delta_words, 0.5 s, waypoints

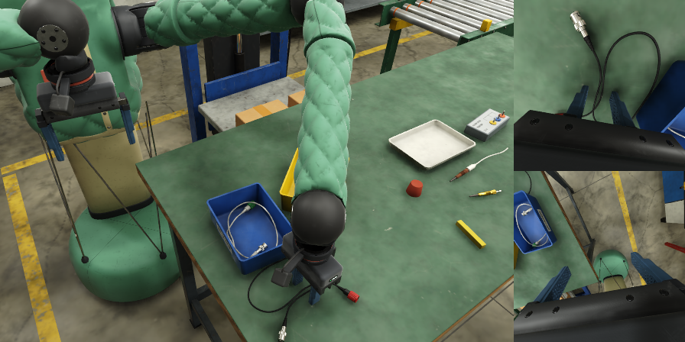R -283 420 538, 0 100 0, -92 0 -40, 110. L 97 668 403, 0 100 0, -56 0 83, 40. Camera 680, 0 67 74, 100 0 0

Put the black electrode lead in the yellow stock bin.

R right 0 L down 1 near 1 tipaway 0 close 40
